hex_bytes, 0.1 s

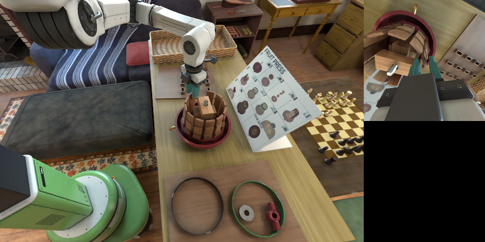R 39 513 514, 0 100 0, -63 0 78, 26. Base. Camera 705, -1 82 57, 100 1 0

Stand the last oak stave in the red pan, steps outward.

7B683178D7FE7FD70BB9F800800800
